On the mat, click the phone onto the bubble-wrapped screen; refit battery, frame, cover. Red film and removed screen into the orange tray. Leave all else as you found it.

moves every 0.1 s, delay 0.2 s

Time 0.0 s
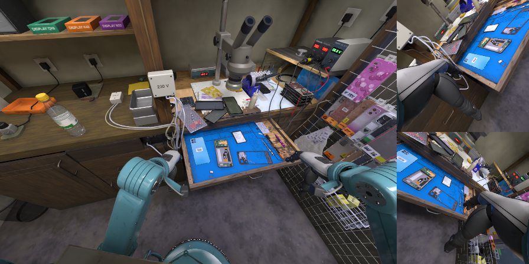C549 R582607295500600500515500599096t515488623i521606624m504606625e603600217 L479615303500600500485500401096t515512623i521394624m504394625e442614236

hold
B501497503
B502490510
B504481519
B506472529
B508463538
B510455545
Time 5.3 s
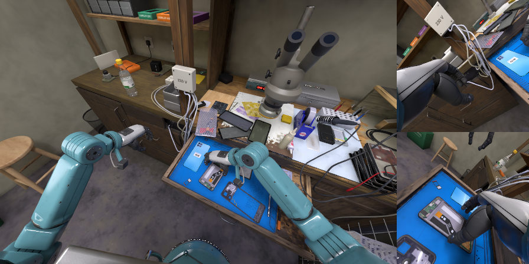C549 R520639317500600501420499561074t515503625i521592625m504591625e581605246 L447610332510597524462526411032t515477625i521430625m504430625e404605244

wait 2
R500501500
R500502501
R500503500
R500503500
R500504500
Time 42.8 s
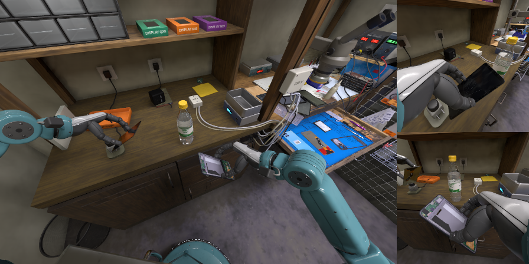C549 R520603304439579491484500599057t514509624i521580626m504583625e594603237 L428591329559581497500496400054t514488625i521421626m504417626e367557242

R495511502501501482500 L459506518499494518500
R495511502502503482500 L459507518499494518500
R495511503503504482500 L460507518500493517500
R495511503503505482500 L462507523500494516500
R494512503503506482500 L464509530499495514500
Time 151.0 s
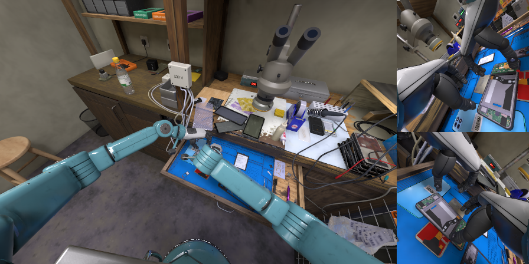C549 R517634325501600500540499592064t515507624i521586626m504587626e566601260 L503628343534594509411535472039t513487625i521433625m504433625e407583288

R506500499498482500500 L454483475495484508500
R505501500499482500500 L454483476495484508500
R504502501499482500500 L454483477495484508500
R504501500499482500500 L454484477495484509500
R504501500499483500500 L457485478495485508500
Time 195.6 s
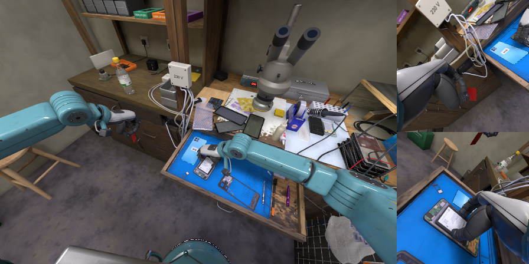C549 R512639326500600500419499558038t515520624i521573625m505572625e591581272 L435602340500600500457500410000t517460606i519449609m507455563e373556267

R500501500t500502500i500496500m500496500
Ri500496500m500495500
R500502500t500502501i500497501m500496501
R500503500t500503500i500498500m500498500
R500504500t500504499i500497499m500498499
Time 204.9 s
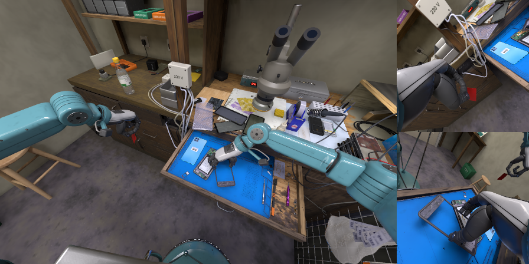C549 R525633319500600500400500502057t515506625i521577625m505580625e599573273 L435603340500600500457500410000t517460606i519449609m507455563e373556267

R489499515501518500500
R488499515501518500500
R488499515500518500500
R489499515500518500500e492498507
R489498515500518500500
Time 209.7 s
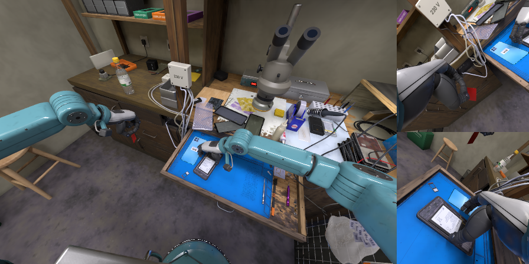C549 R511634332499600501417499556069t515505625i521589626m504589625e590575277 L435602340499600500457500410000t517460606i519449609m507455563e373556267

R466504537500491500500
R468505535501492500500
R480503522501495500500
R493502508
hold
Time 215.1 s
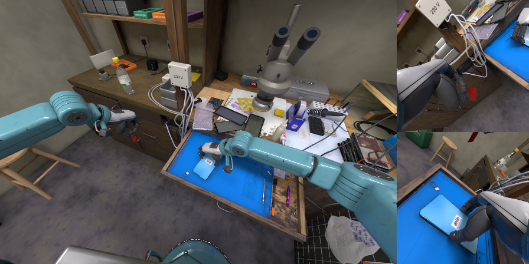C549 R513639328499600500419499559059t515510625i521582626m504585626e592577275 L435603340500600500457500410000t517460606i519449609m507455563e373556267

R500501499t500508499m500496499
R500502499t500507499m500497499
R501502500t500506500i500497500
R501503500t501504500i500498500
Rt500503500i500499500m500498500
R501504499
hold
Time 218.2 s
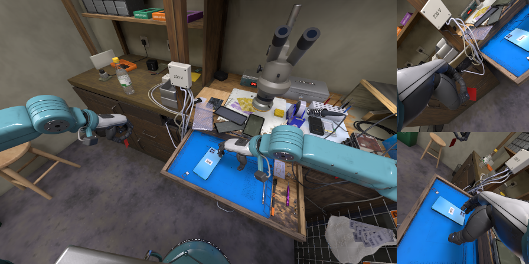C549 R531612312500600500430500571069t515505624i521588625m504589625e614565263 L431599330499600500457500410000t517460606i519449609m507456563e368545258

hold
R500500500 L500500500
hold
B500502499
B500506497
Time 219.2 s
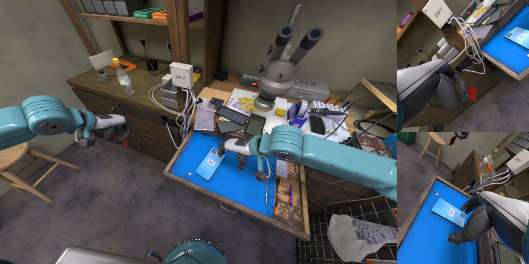C549 R531612312500600500430500571069t515505624i521588625m504589625e614565263 L431599329499600500457500410000t517460606i519449609m507455563e368545257

B501533486
B502536485
B502540483
B502544481
B502548479
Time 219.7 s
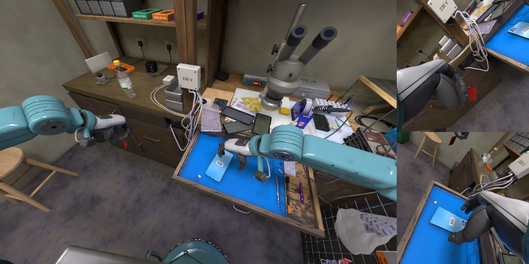C549 R531612312500600500430500571069t515505624i521588625m504589625e613565263 L431599329499600500457500410000t517460606i519449609m507455563e367545258

B503551478
B503554476
B503557475
B503559474
B503562473
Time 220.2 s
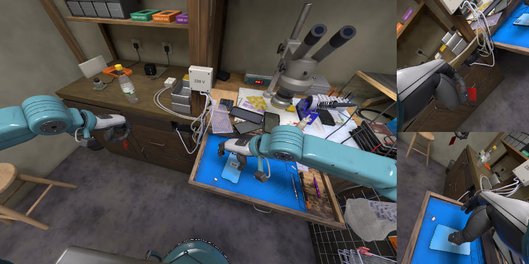C549 R531612312500600500430500571069t515505624i521588625m504589625e614565263 L431599329499600500457500410000t517460606i519449609m507455563e367545258

B503564472
B504566472
B504568471
B504570470
B504571469
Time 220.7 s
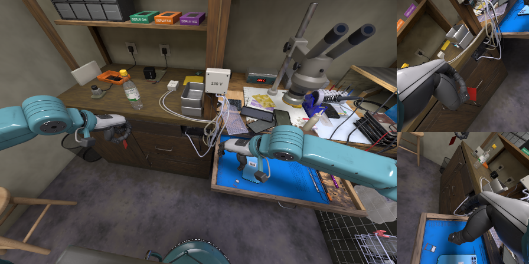C549 R531612312500600500430500571069t515505624i521588625m504589625e614565263 L431599329499600500457500410000t517460606i519449609m507455563e368545258

B504572469
B504572468
B505572468
B505573469
B504573469
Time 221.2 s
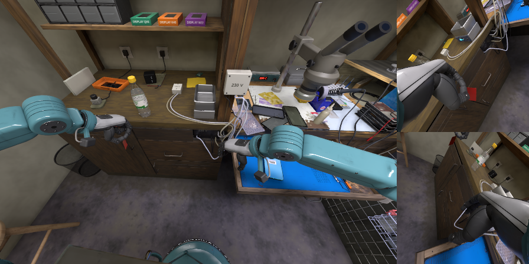C549 R531612312500600500430500571069t515505624i521588625m504589625e614565263 L431599329499600500457500410000t517460606i519449609m507455563e368545258

B504572468
B504572469
B504571469
B504569470
B504568471
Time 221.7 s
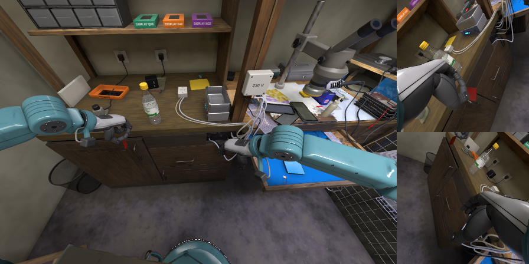C549 R531612312500600500430500571069t515505624i521588625m504589625e614565263 L431599329499600500457500410000t517460606i519449609m507455563e368545258

B504566471
B503564472
B503562473
B503559474
B503556476
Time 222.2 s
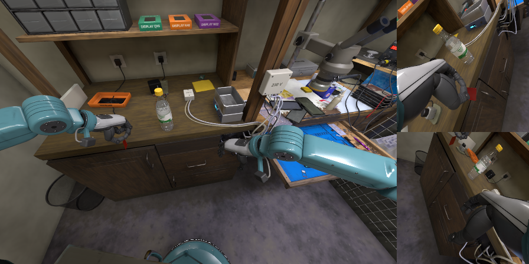C549 R531612312500600500430500571069t515505624i521588625m504589625e614565263 L431599329500600500457500410000t517460606i519449609m507455563e368545258

B503554477
B503551478
B502547479
B502543481
B502540483
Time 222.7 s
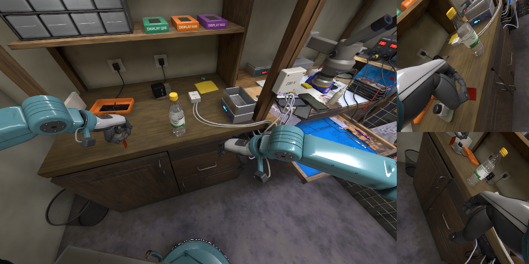C549 R531612312500600500430500571069t515505624i521588625m504589625e614565263 L431599329500600500457500410000t517460606i519449609m507455563e368545257

B502536485
B501532486
B501528487
B501524489
B501520492
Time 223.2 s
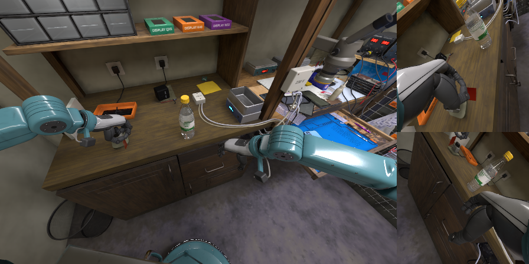C549 R531612312500600500430500571069t515505624i521588625m504589625e614565263 L431599329500600500457500410000t517460606i519449609m507455563e368545258

B500515494
B500510496
B500506497
hold
hold
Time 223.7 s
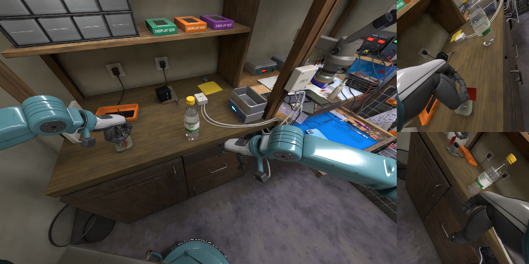C549 R531612312500600500430500571069t515505624i521588625m504589625e614565263 L431599329500600500457500410000t517460606i519449609m507455563e368545258

hold
L496485517500499500500
L491473533501497500500
L482478535503491500500
L474490529504485500500
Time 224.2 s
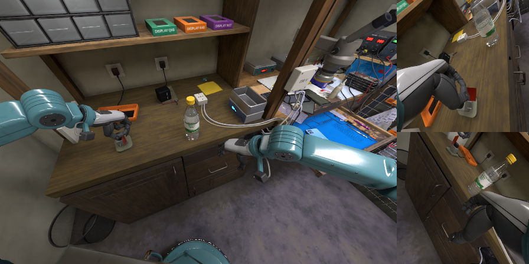C549 R531612312500600500430500571069t515505624i521588625m504589625e614565263 L429593336500600501459500409000t517460606i519449609m507455563e369548261

L470497524505482499500
L471500522506482499500
L472501520506482500500
L472501519505482500500
L472501520505482499500
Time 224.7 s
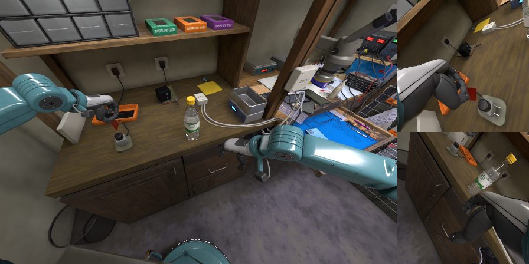C549 R531612312500600500430500571069t515505624i521588625m504589625e614565263 L415590350500600509488509401000t517460606i519449608m507455563e370549262

L472502523506483499500
L476503533505486500500
L480505543503490500500
L484507551502495501500
L488508553501498501500
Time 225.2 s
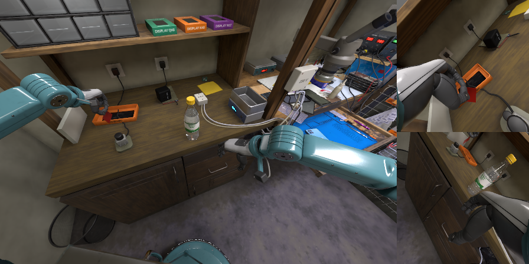C549 R531612312500600500430500571069t515505624i521588625m504589625e614565263 L401592366498599516516516403000t517460606i519449608m507455563e374556269

L491507554
L492509552
L494517538
L497525522
L499529509e509506505
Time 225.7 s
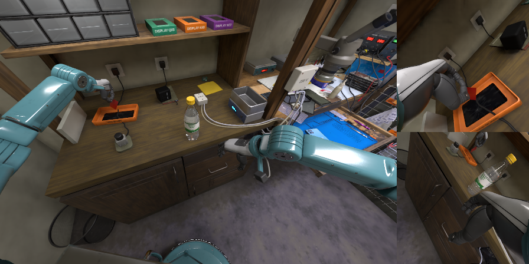C549 R531612312500600500430500571069t515505624i521588625m504589625e614565263 L396598392498599516518516403000t517460606i519449608m507455563e392563289

L501529500
L502524491
L502518487
L501510491t503483489i505519480
L501503497
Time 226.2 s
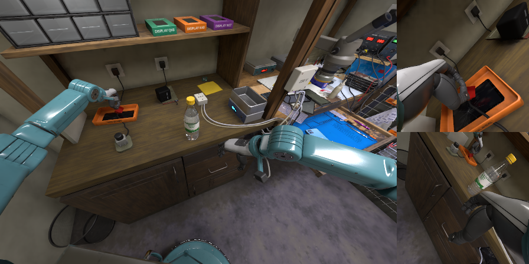C549 R531613312500600500430500571069t515505624i521588625m504589625e614565263 L396611391497598517518517403000t517460606i519449608m507455563e392568287

hold
hold
L500502499t503487493i504516487
L500504498t501495498i501506496
L500505498t500501500i500499500
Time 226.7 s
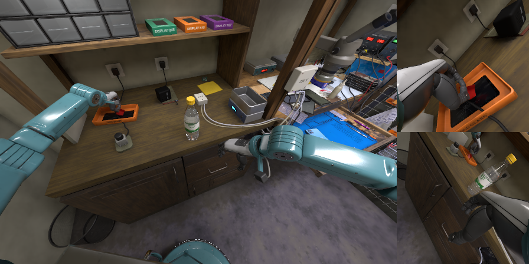C549 R531613312500600500430500571069t515505624i521588625m504589625e614565263 L396612390497598517518517403000t517460606i519449608m507455563e392568286

L500505498
L500506498t500503500i500498500
L500505498t500503500i500497500
L501503499t500507501i499492500m500500502
Lt500510499i498485499m500501506
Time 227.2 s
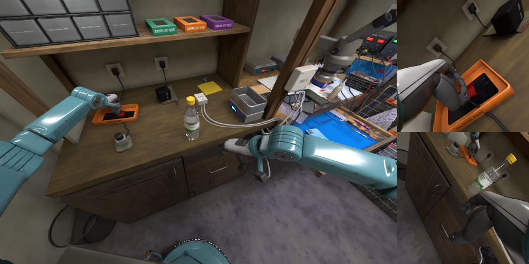C549 R531612312500600500430500571069t515505624i521588625m504589625e614565263 L396615389497598517518517403000t517462606i519447608m507455563e391569285

Lt500509500i498485499m500502507
L500500500t500504500i498488498m500501507
Lm500500505
hold
Li499501500
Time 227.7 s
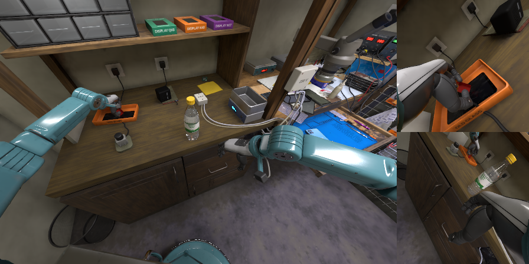C549 R531612312500600500430500571069t515505624i521588625m504589625e614565263 L397615389497598517518517403013t517471606i517429606m507457572e391569285

Li500502501m500499501
Li500504501
Li500504501
Li500504501
hold
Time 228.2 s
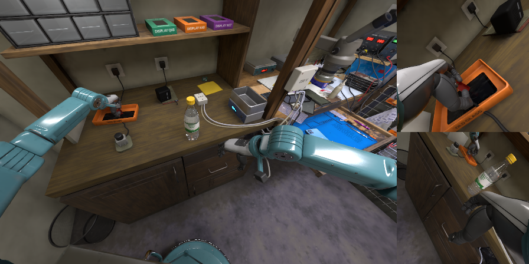C549 R531613312500600500430500571069t515505624i521588625m504589625e614565263 L397615389497598517518517403013t517471606i517432607m507456574e391569285

Li500502500
Li500502500
hold
hold
hold
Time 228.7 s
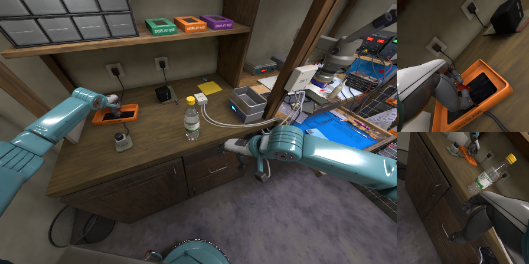C549 R531612312500600500430500571069t515505624i521588625m504589625e614565263 L397615389497598517518517403011t517471606i517435608m507456574e391569285

hold
L501501501
L503503503
L504503503i500499499
L504503503
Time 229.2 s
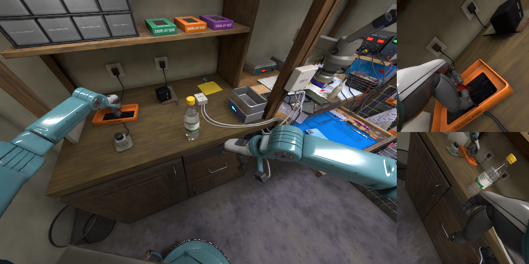C549 R531612312500600500430500571069t515505624i521588625m504589625e614565263 L397616390497598517518517403010t517471606i517435608m507456574e392570286

L503503503i500499500
L503503503
L504503503
L503503503
L502502502
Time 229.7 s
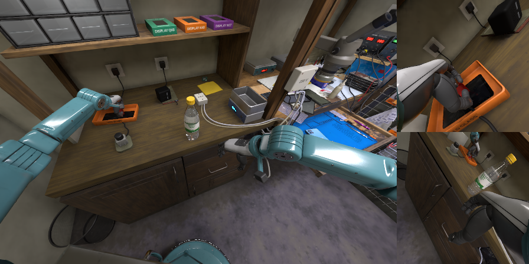C549 R531612312500600500430500571069t515505624i521588625m504589625e614565263 L399618391497598517518517403011t517471606i517434608m507456574e394570287

hold
hold
hold
hold
L500500500498500500500t500503500i499497500
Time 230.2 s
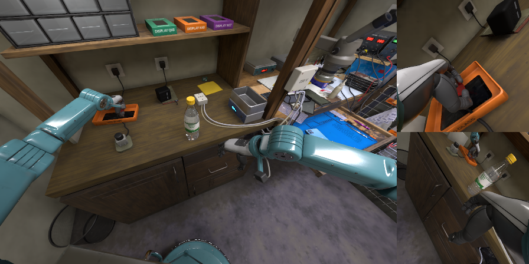C549 R531612312500600500430500571069t515505624i521588625m504589625e614565263 L400618392497598517518517403011t517471606i517434608m507456574e395571288

L499500500497500499500t499509501i498491500
L500500500497500499500t498513503i497484501
L500500500496500499500t497513507i497482506
L499500500496500500500t498509506i498485506
L499500501496500500500t498505504i500494505
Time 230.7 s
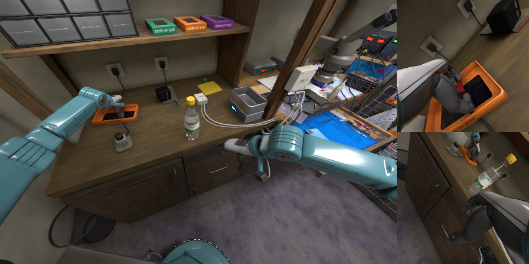C549 R531612312500600500430500571069t515505624i521588625m504589625e614565263 L400618392498599512518512402031t515484610i515418611m507456574e397569290

L499500500496500499500t499503502i501502502
L500500500497500499500t501502501i501505501
L500500500497500499500i500505500
L500500500496500500500
L499500501i500502499
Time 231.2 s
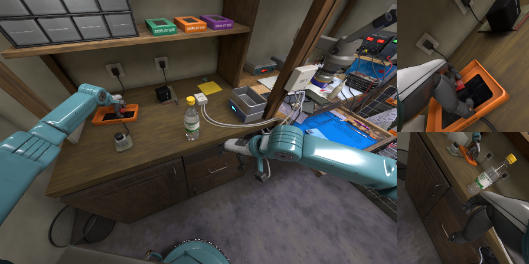C549 R531612312500600500430500571069t515505624i521588625m504589625e614565263 L399618391499600506518506402039t515490615i515416615m507456574e399568293

hold
hold
hold
hold
L499493499499500499500i500499501
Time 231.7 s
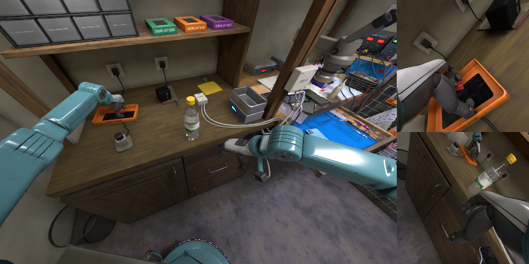C549 R531612312500600500430500571069t515505624i521588625m504589625e614565263 L399618392499600503518503402038t515490614i515418614m507456574e400567294

L499486498498500499500
L499485495498500500500
L499489490498500500500
L498494485
L498498483
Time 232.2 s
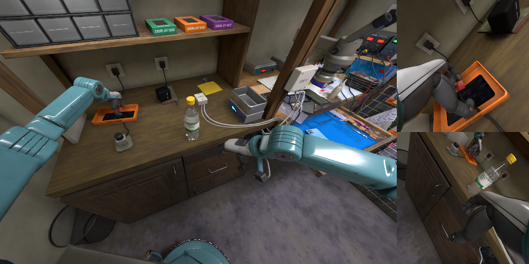C549 R531613312500600500430500571069t515505624i521588625m504589625e614565263 L399613389500600501518501402038t515490614i515417615m507456574e397565292

L499500482
L499500483i500499500
L499500489
L500500496
hold
